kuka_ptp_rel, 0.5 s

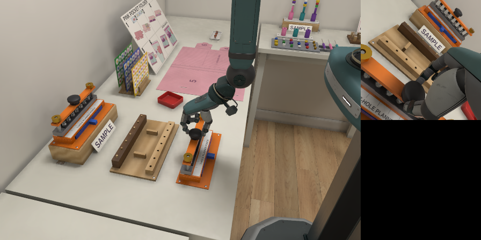R joints 10 51 132 -40 0, 477 -55 903, 0 0 -100, 99 -17 0, 21, tips 15 21 124, 17 69 125, 7 45 63. Torso joints 801. Base. Camera 469 657 1486, 6 -79 -60, -100 -8 0

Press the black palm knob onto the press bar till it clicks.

PTP_REL {A1 -0.04, A2 -0.53, A3 0.41, A4 0.12, A5 0.09}
GRIP(29.2)
SET_thumb({thumb_x -4.3, thumb_y -45.5, thumb_z 14.5})
SET_index({index_x -4.6, index_y 40.5, index_z 15.5})
SET_middle({middle_x 0.0, middle_y -0.1, middle_z 1.0})
